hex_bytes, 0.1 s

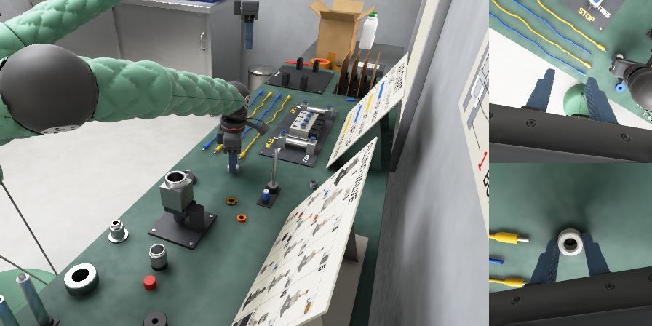R -16 577 850, 1 100 0, -4 0 -100, 33. L 21 276 1044, 0 100 0, -4 0 -100, 42. Camera 1378, 2 56 83, 100 -3 0

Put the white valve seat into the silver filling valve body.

7E782D787800800800FFF8008008008008008009E5
